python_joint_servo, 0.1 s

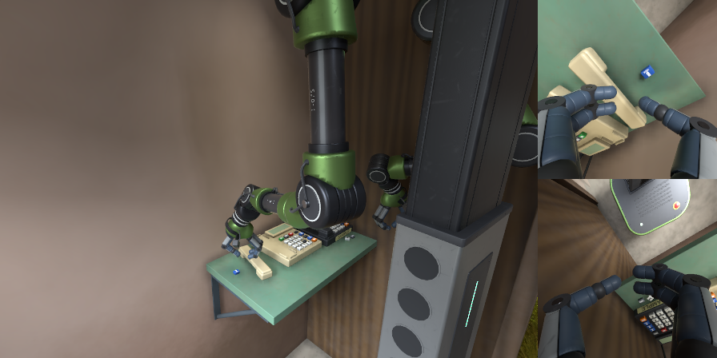R joints -19 -42 119 -31 -104 -50, 153 -254 929, 0 0 -100, 36 93 0, 14, tips 0 -16 130, 12 15 131, -12 14 130. L joints -8 -16 93 -29 -52 -110, 400 194 859, 6 -18 -98, 70 71 -9, 26, tips 0 23 130, 12 -21 131, -12 -21 131. Torso joints 826. Base. Camera -318 615 1392, 77 -56 -30, -59 -81 0
right.servo_j([-0.333, -0.731, 2.081, -0.533, -1.812, -0.870])
right.gripper.move(0.014)
right.move_thumb(0.000, -0.016, 0.130)
right.move_index(0.012, 0.015, 0.131)
right.move_middle(-0.012, 0.014, 0.130)
left.servo_j([-0.141, -0.274, 1.621, -0.506, -0.910, -1.921])
left.gripper.move(0.026)
left.move_thumb(0.000, 0.023, 0.130)
left.move_index(0.012, -0.021, 0.131)
left.move_middle(-0.012, -0.021, 0.131)
torso.move(0.826)
base.move(0.000, 0.000, 0.000)

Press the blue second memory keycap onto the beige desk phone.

right.move_index(0.012, 0.015, 0.130)
right.move_middle(-0.012, 0.014, 0.129)
left.servo_j([0.007, -0.267, 1.585, -0.214, -0.683, -2.524])
left.move_middle(-0.012, -0.021, 0.130)
